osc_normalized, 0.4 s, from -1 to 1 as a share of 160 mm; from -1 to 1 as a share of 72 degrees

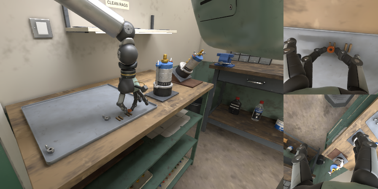R 449 -183 362, 0 0 -100, 0 100 0, 126, tips 0 -75 145, 23 74 147, 0 74 147, -23 74 147. L 393 262 34, 0 0 -100, -70 71 0, 19, tips 0 19 145, 23 -91 138, 0 -17 147, -23 -90 138. Base. Camera -153 219 343, 92 -2 -40, -2 -100 2

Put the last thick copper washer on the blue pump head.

[0.000, 0.000, 0.000, 0.000, 0.000, 0.000, -1.00, 0.000, 0.000, 0.000, 0.000, 0.000, 0.000, 0.000, 0.000, 0.000, 0.000, 0.000, 0.000, 0.071, -0.049, 0.369, 0.001, 0.001, -0.088, 0.94, 0.000, 0.000, 0.000, 0.000, 0.000, 0.000, 0.000, 0.000, 0.000, 0.000, 0.000, 0.000, 0.000, 0.000, 0.000]
